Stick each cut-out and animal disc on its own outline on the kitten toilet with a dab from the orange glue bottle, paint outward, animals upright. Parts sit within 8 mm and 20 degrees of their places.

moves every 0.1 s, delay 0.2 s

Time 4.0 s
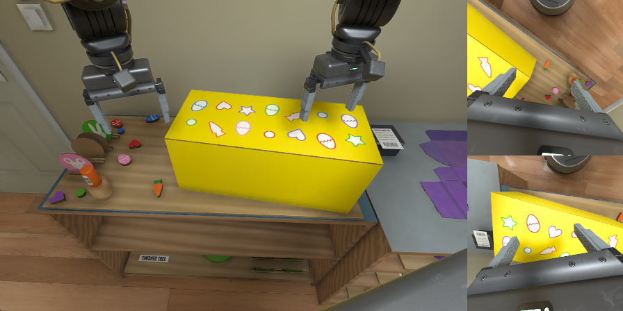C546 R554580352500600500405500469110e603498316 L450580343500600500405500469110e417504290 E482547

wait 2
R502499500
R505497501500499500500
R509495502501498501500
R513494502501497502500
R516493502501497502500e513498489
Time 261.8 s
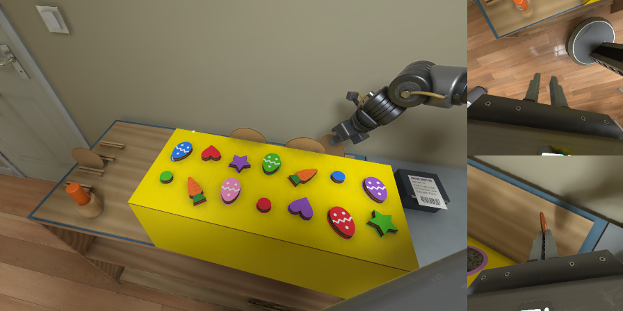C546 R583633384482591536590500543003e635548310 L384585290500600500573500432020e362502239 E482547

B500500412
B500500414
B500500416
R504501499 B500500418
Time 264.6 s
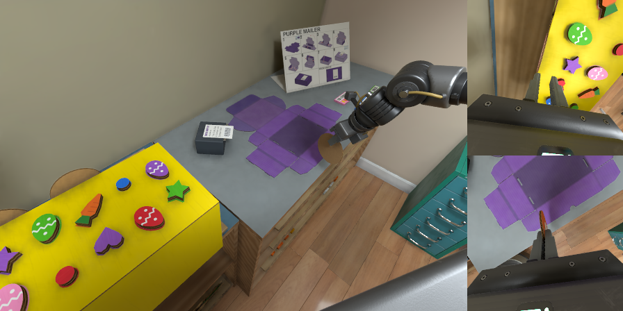C546 R582633385483591537590500543003e631548315 L384585290500600500573500432020e361502235 E482547

R448456489499482500500 L527500540486472499540
R435445485499477500500 L537503551482461497540e546501576
R431442484499475500500 L540509554482455494534e548511573
R429438482500474500500e467461519 L542522556483453491500e538531567
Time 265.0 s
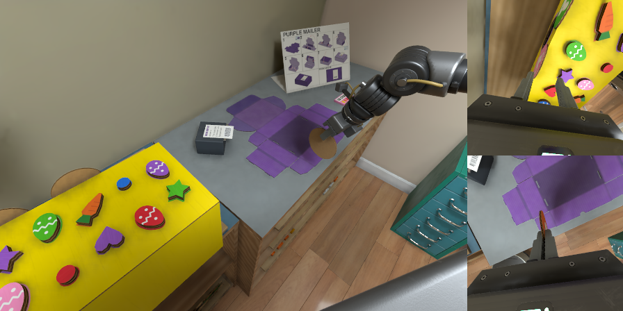C546 R566619381476591533581500559003e626541319 L392585302503599485589490455059e374501259 E482547

R428436481500475500500e461458518 L542535557485453488500e523552558
R427436480499475500500e456458517 L542546559488454484500e509568548
R427439481499475500500e452460515 L541550560490457483500
R428441481499474500500e448460512 L542551558493467482500
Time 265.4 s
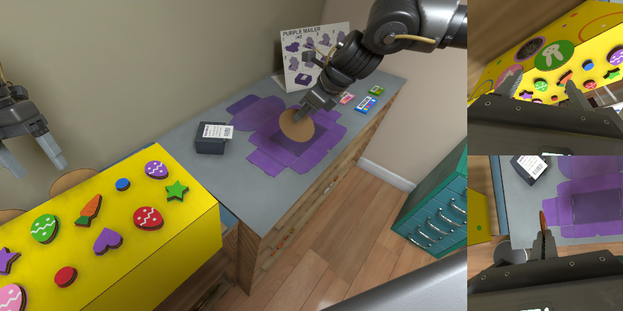C546 R538594374466591523555499583003e611524326 L410595325531591472594474523085e386519283 E482547

R429445481500474500500e444462509 L544551556495478481500
R432461481500475501500e443472509 L544548547497490482500
R432478481500475501500e442482509 L542544537499499484500
R433491482500475501500e440489509 L530531522501503489500
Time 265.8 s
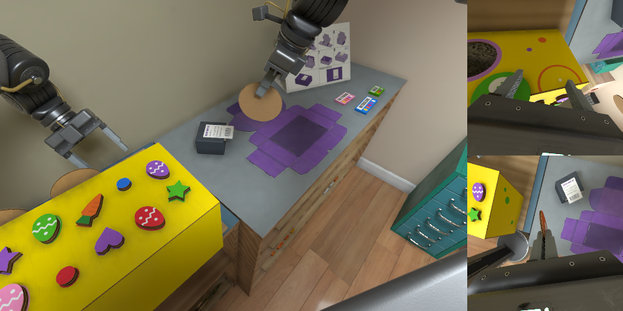C546 R509571366461592509522500598003e589510331 L429616348563576481568459561085e400547298 E482547

R431497481500475500500 L516519510501503494500
R430499480500475500500 L503507503
R429500479500475500500
R432501481500475501500
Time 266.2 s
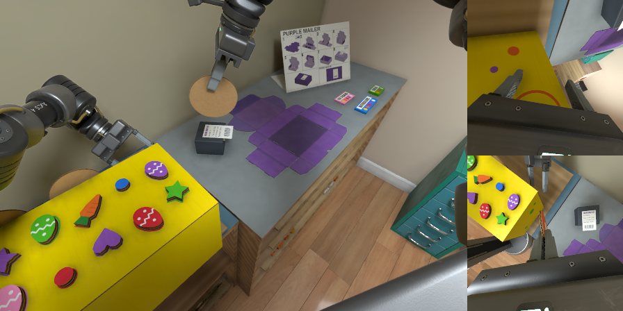C546 R481568358460592494486500599003e562506333 L439627356572566479564451559085e411560302 E482547

R434506482500476501500
R434519483500475501500
R436534483501477501500
R447548486501481501500
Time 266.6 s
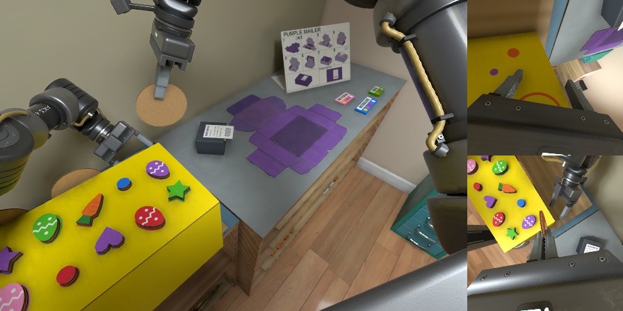C546 R454570351465591480453501588003e530508328 L439627356572566479563450559085e411560302 E482547

R462556490501486500500
R481558496500493500500
R495553500
R502538502
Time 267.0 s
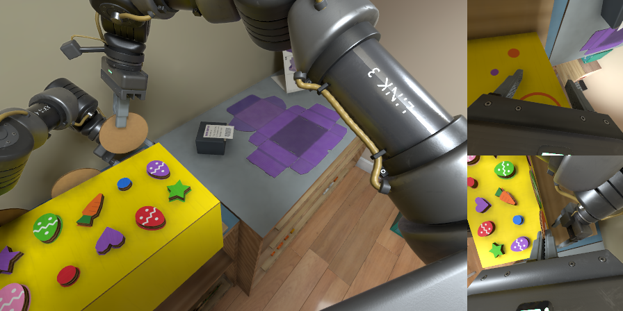C546 R434589346471592472432501573003e510522324 L439627356572566479563450559085e412560302 E482547

R502522501
R500508500
hold
hold
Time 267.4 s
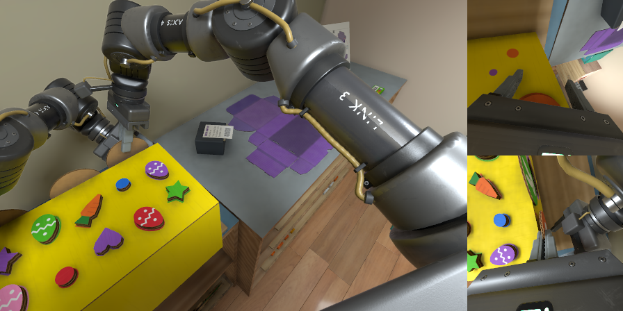C546 R433603346470591472432500573003e509529327 L439627356572567479563450559085e411560302 E482547

R501500500
hold
hold
hold
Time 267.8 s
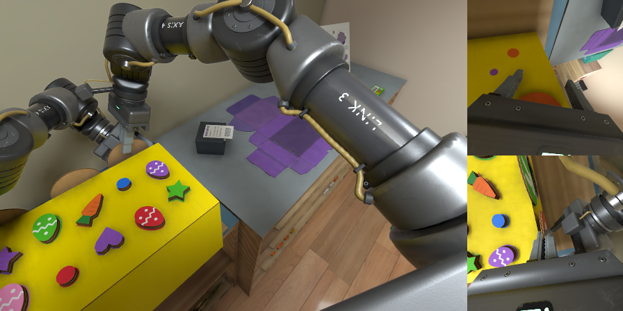C546 R433603346470591472432500573003e509529327 L439627356572567479563450559085e411560302 E482547

hold
R501499500
hold
hold
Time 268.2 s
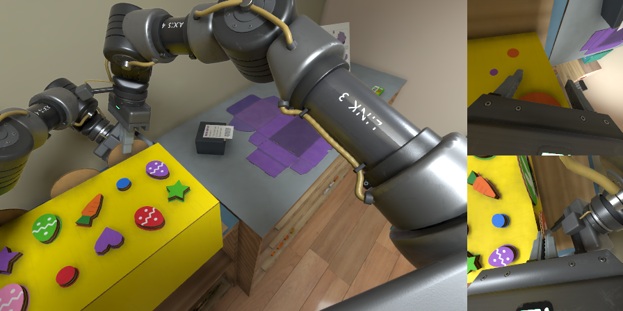C546 R433603346470591472432500573003e510529327 L439627356572567479563450559085e411560302 E482547

hold
R500500499
hold
R502500497
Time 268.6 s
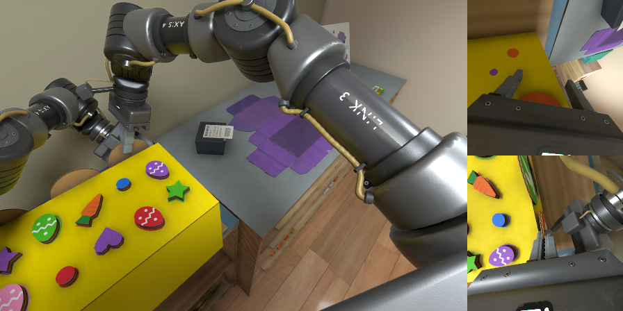C546 R434603346470591472432500573003e510528327 L439627356572567479563450559085e411560302 E482547

R504500496
R505500494
R506500493
R505500495
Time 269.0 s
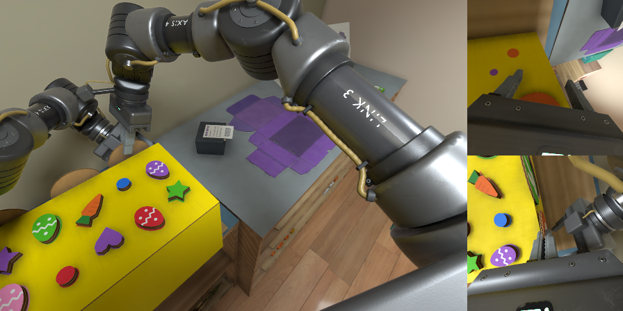C546 R435604344470591472432500573003e512528328 L439627356572567479563450559085e411560302 E482547

R503500497
R502500498
hold
hold
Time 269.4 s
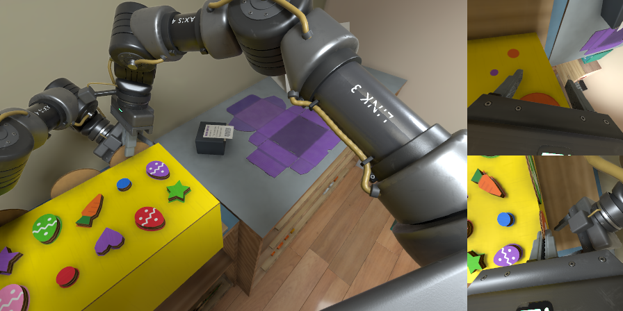C546 R436603343470591473432500573003e514527329 L439627356572566479563450559085e411560302 E482547

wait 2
R500500500 L501498498500500499500
R499500502 L501497497499501499500
R498499502 L502493493497502497500
L503490490496504496500
R500501499 L502489488495504496500
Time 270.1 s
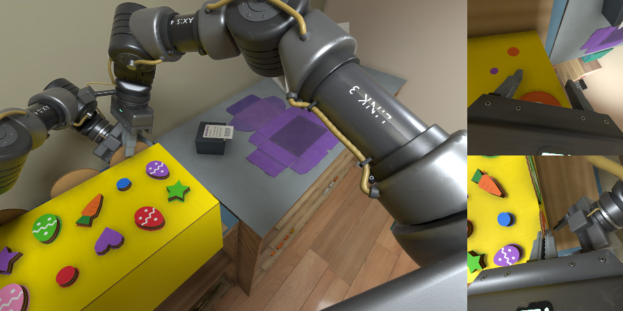C546 R435603344470591472432500573003e513527329 L439626355573565477563450559085e411560302 E482547

R502501498 L503489488495504496500
L503492491496503496500
L502495495
R500499500
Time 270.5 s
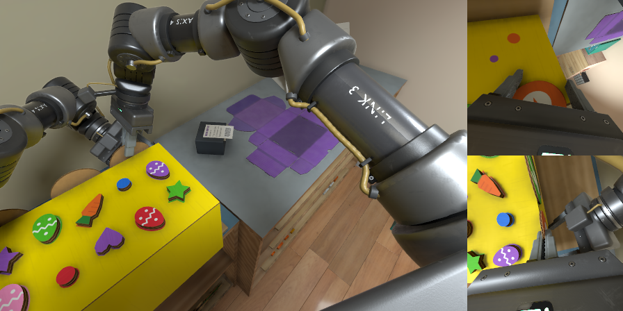C546 R436604343470591472432500573003e513527329 L441622350575559469563450559085e410558302 E482547

L500499499
hold
hold
hold
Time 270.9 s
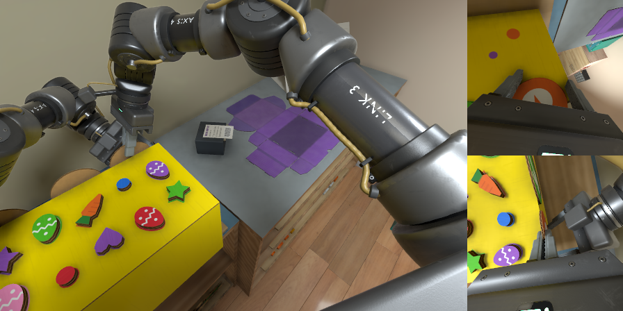C546 R436603343470591472432500573003e513527329 L441621350575558469563450559085e409558302 E482547

hold
hold
hold
hold
R500500500500500500517
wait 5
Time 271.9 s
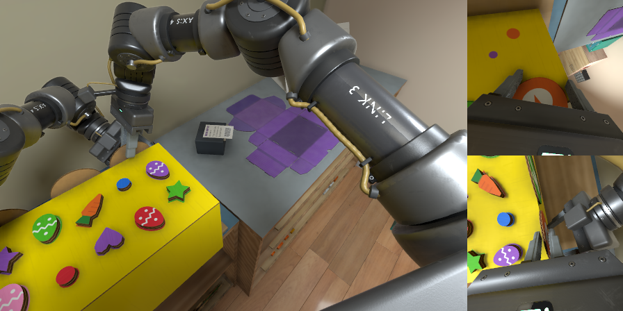C546 R436603343470591472432500573020e513527329 L441621350575558469563450559085e409558302 E482547

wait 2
R500494499 L499506506502498502500
R501485499 L498511512505496504500
R504469500 L497514515506495506500
R511456500501502499500 L497512514506496506500
R529455501502506498500 L499505509504497504500
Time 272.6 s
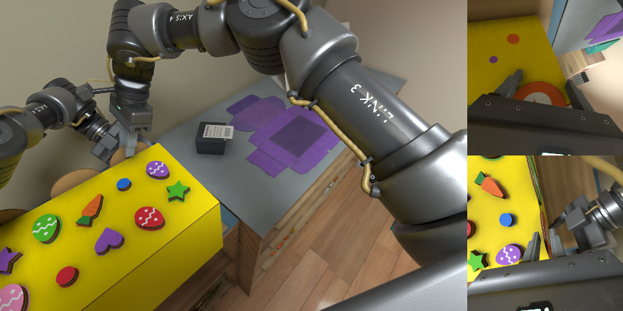C546 R436600343470591472432500573020e514523328 L440624353574562474563450559085e410559302 E482547

R549464501503510497500 L500494504502498503500
R565480503504513495500 L497480502502496507500
R572492503504515494500 L492470501503496513500
R575499502503515493500 L476463496506501520500e487449493
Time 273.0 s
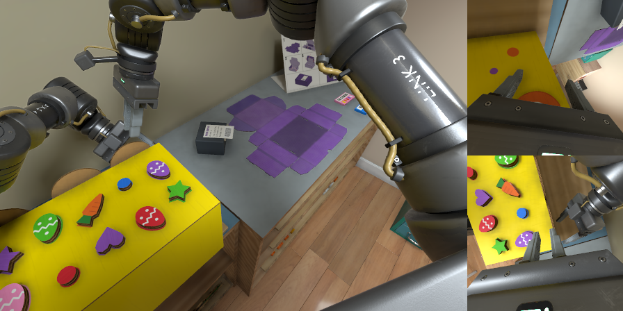C546 R450584344471593479440499580020e533510331 L439625356571567480563451560085e410556302 E482547

R574500501503515493500 L462462492509508525500e491445491
R575501502503516493500 L450460491514521527500e498440489
R576501502502516493500 L447461491518533527500
R576501502502515492500 L446464492521540524500e488444477
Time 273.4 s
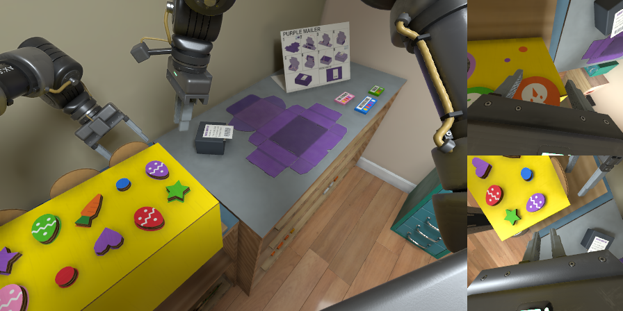C546 R479582345476596489458499591020e560505333 L428610355548587486578465552085e405534298 E482547

R576502501501515492500 L447469493524543520500e467456467
R575501501501516492500 L447480494527546515500e447474460
R573501500501516492500 L450492495526547510500e440489457
R573500501501515492500e548496480 L452502494519548504500e450505466
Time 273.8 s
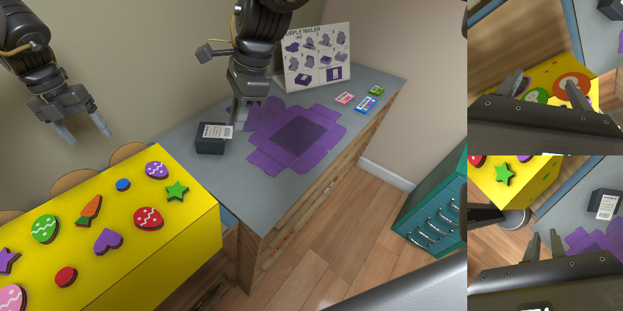C546 R510583346483599497479500598020e583504329 L406597352513599500599487491085e392515285 E482547

R575501502500515492500e545495477 L454510492510548500500e465516479
R574502502499515492500e541500477 L456529491504549499500e477530496
R568503502499514492500e535500478 L457546490501549500500e489537508
R548505501499510494500e522498483 L460558490500545500500
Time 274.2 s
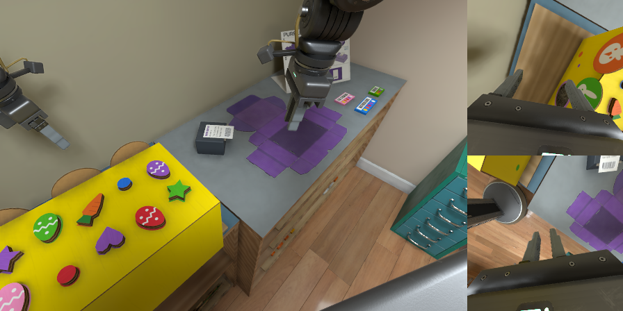C546 R540583346493600500500500600020e603504320 L388598349515598514571500430085e377521277 E482547

R528507501500506496500e512498490 L464557491500539500500
R512505500500503498500 L477541494501525500500
L489524497501512501500
L498509499500504501500
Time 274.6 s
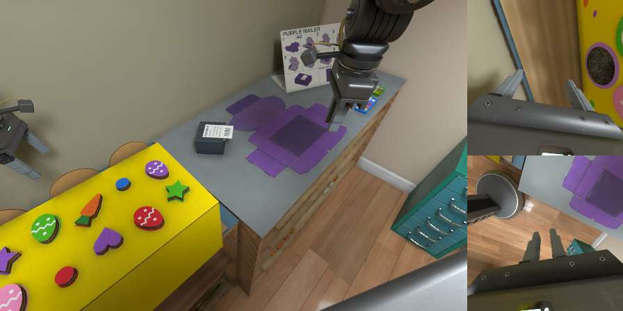C546 R557585346499600500512500599020e610504315 L372620345521598504520499402085e377535282 E482547

hold
hold
hold
R499500500
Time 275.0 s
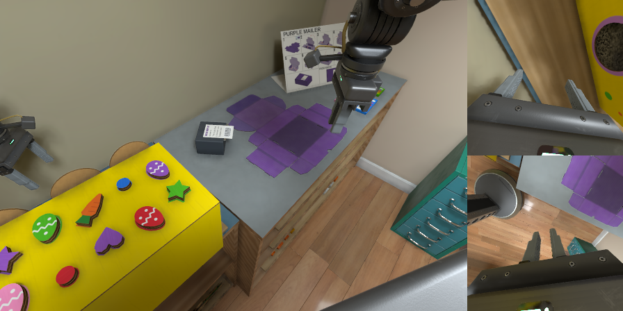C546 R558585346500600500513500599020e610504315 L371624345521598503514500401085e378536283 E482547

hold
L500500500 B500500499
B500500495
B500500487
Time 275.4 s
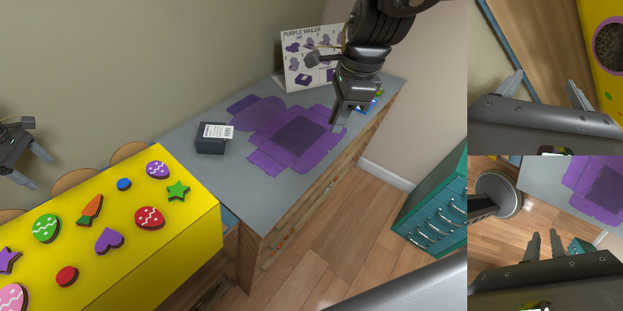C546 R558585346500600500513500599020e610504315 L371624345521598503514500401085e378536283 E482547

B500500477
B500500468
L502499501 B500500460
R502500500 L502499501 B500500451
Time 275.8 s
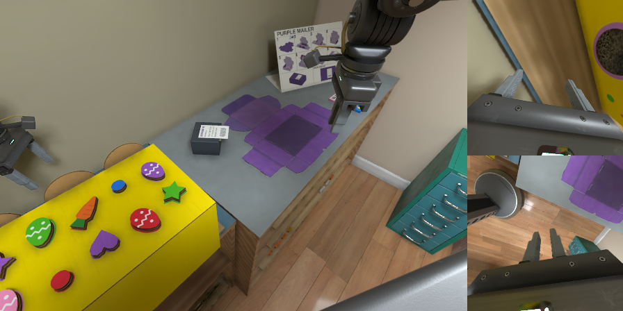C546 R558585346500600500513500599020e612504314 L371624345521598503514500401085e379536285 E482547

R502500499 B500500443
L501500500 B500500436
B500500431
R501500500 B500500425
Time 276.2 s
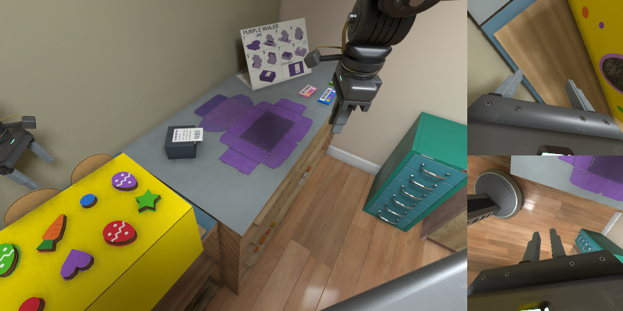C546 R558585346500600500513500599020e613504312 L371624345521598503514500401085e380536286 E482547

L501499500 B500500422
B500500419
L501499500 B500500416
B500500413
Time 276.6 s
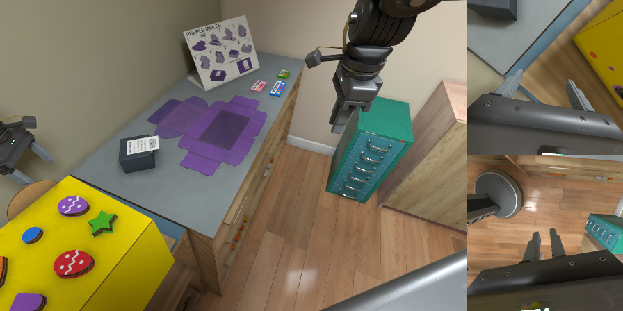C546 R558585346500600500513500599020e613504312 L371624345521598503514500401085e381536287 E482547

R501500499 B500500414
B500500415
B500500418
R499499499 B500500421
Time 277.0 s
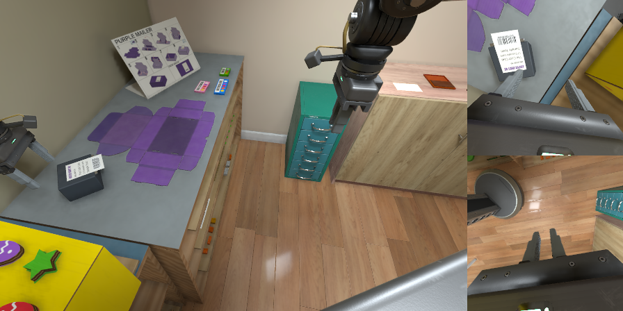C546 R558585346500600500513500599020e613504312 L371624345521598503514500401085e381536287 E482547

B500500426
B500500431
B500500437
L499500499 B500500443
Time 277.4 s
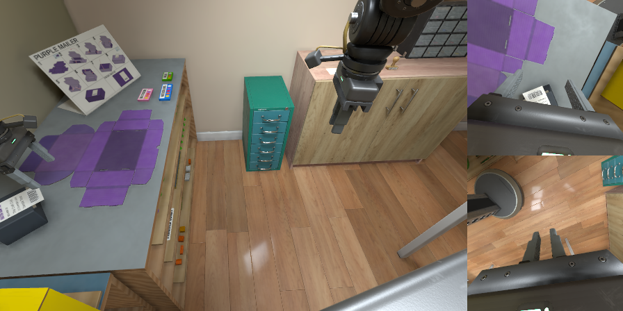C546 R558585346500600500513500599020e613504312 L371624345520598503514500401085e380536286 E482547

R499500500 B500500452
B500500459
B500500468
L498500499 B500500477
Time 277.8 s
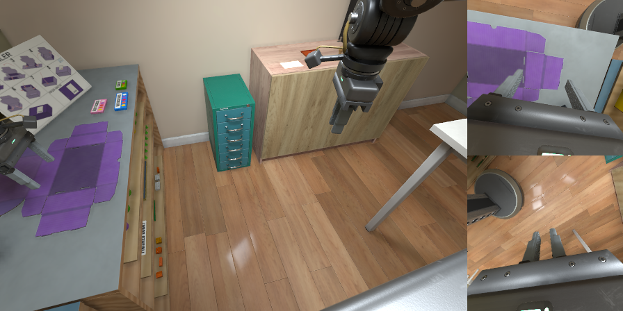C546 R558585346500600500513500599020e611504314 L371624345520598503514500401085e379536285 E482547

R499499500 B500500487
R498499500 L498500498 B498500496
B488500500
B473500501
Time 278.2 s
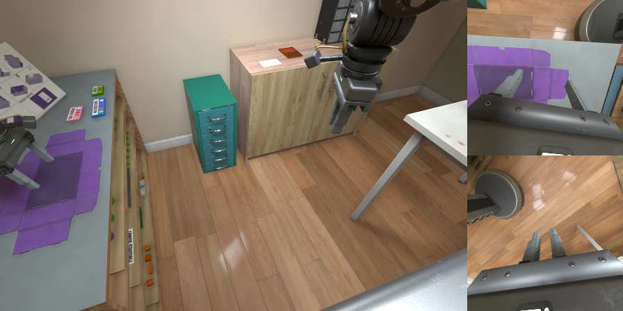C546 R558585346500600500513500599020e610504315 L371624345520598503514500401085e378536283 E482547

L501498497501500500500 B457500500
B447500500
B442500501
B443500501
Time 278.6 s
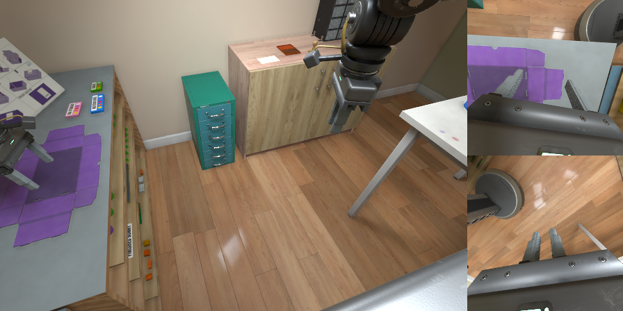C547 R558585345500600499513501599020e612503310 L371625344521598502514499401085e379536277 E482547

B448500500
B460500500
B475500500
B490500501
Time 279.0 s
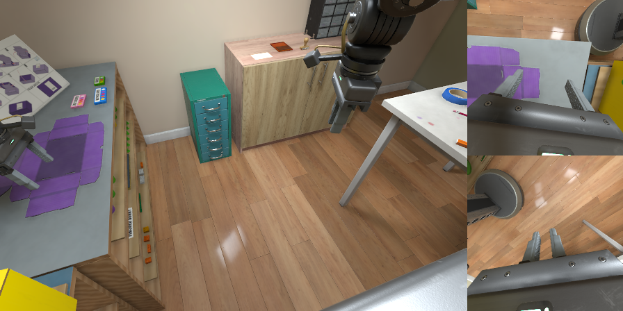C546 R557585347500600501513499599020e610504315 L371624345520598504514501401085e378536282 E482547

B498500504
B501500509
B501500516
B500500523
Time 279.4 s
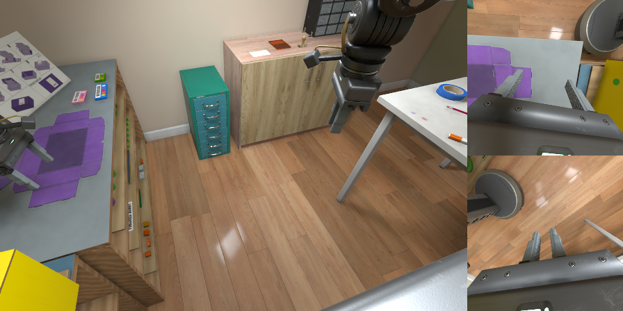C546 R557585346500600500513500599020e609504316 L371624345520598503514500401085e377536282 E482547

R499499498 L499499497 B500500529
B500500535
B500500540
L499501501 B500500546
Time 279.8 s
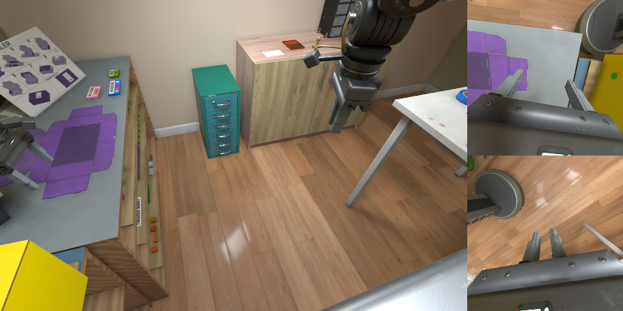C546 R557585346500600500513500599020e608504317 L371624345520598503514500401085e376536281 E482547

R499500500 B500500551
R499499499 B500500556
L499500498 B500500560
B500500566
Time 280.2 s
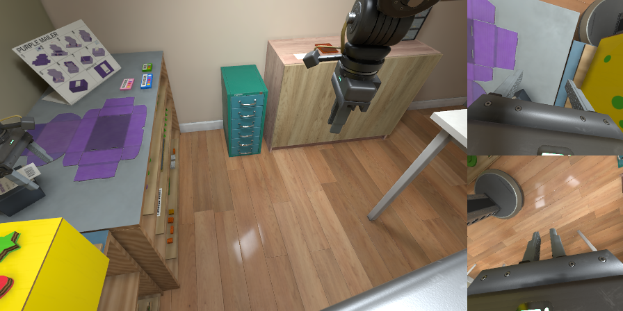C546 R557585346500600500513500599020e608504317 L370624344520598503514500401085e376536280 E482547

B500500569
R499500500 B500500573
B500500577
L499499499 B500500579
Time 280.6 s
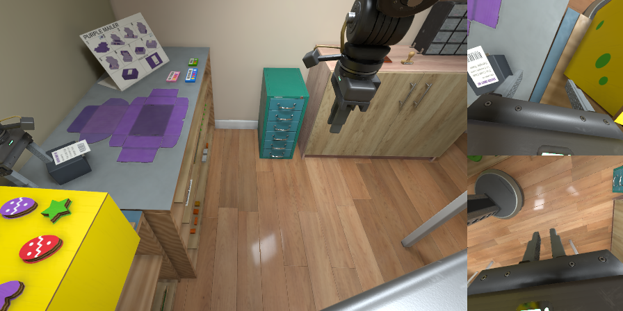C546 R557585346500600500513500599020e607504318 L370624344520598503514500401085e375536278 E482547

B500500582
B500500585
B500500587
B500500588
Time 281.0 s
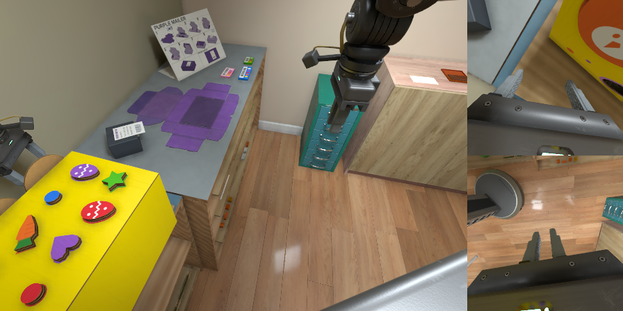C546 R557585346500600500513500599020e606504319 L370624344521598503514500401085e375536278 E482547

L499500499 B500500588
R500499500500499500500 L500500499500499500500 B500500591
B500500589
B500500589
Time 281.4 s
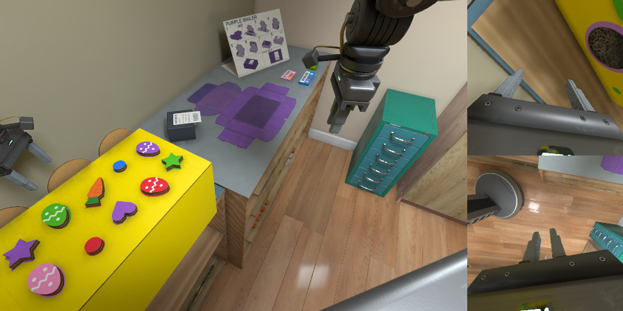C546 R557585346500600500513500599020e606504319 L370624344521598503514500401085e375536278 E482547

B500500589
B500500587
B500500586
R500500499 B500500583
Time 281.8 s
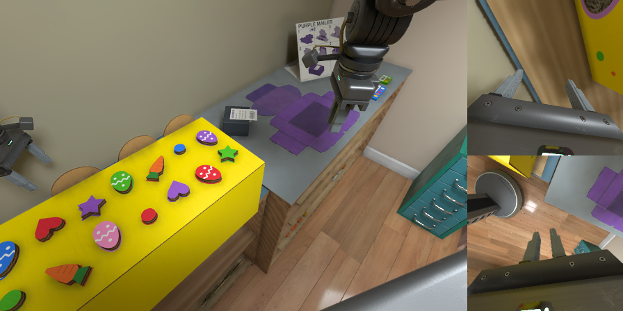C546 R557585347500600500512500599020e606503319 L370624344521598503515500401085e375536278 E482547

B500500581
B500500577
L501499500 B500500575
B500500569
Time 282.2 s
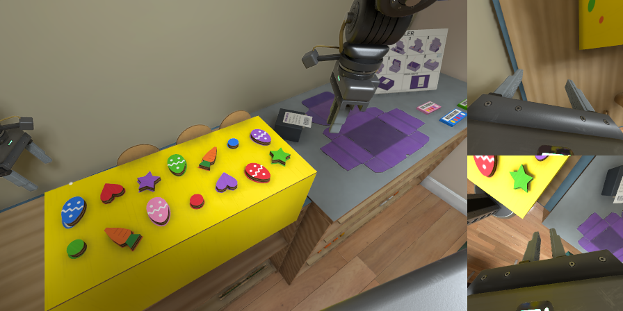C546 R557585347500600500512500599020e606504319 L370624344521598503515500401085e375536278 E482547

B500500567
R501500499 B500500561
B500500557
B500500552
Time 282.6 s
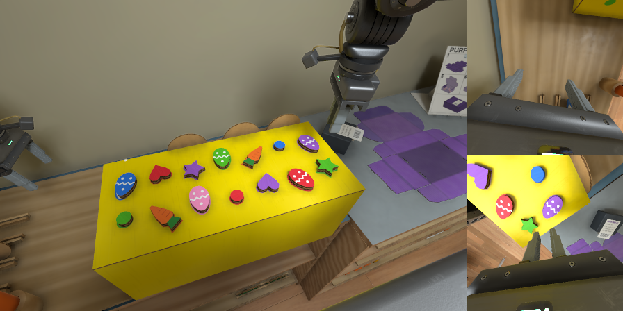C546 R557585347500600500512500599020e607504318 L370624344521598503515500401085e376536279 E482547

L501500501 B500500547
L501500501 B500500541
R501500500500501500500 L501500500500501500500 B500500535
L501499500 B500500530
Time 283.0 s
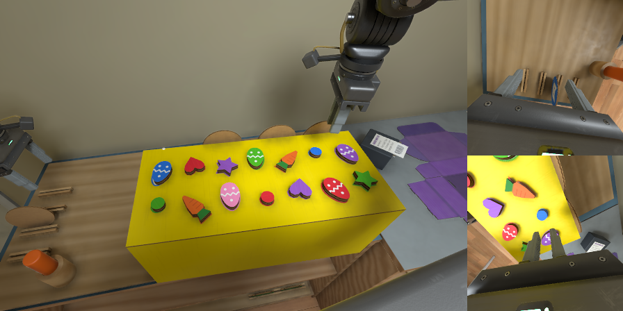C546 R557585346500600500512500599020e608504317 L370624344521598503515500401085e377536281 E482547

B500500523
B500500517
R502500499 L501500501 B500500511
hold
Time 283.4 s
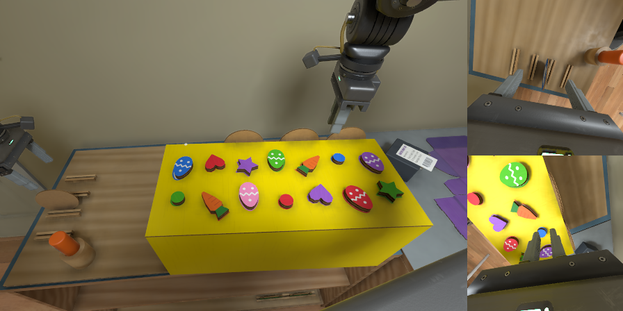C546 R557585346500600500513500599020e609504316 L371624345521598503514500401085e377536282 E482547

hold
hold
L499503504500500500460
L498509509500500500460
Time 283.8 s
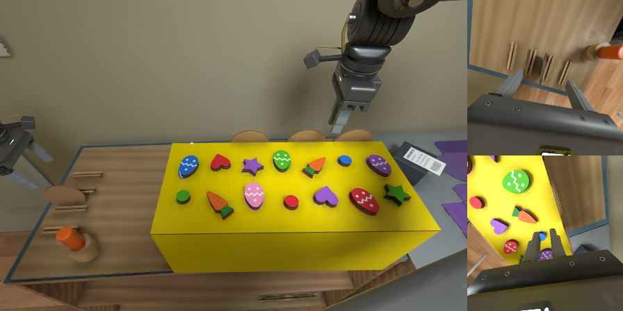C546 R558585346500600500513500599020e610504315 L371624345521598503514500401085e378536283 E482547

L497518513500500500460
L498523514500500500460
L499521508500500501468
L499514503
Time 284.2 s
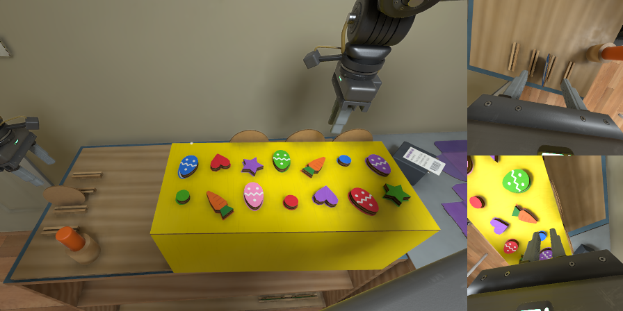C546 R558585346500600500513500599020e610504315 L370629348521598503514500401053e383544288 E482547

L499505499500500500500
hold
hold
L500500500
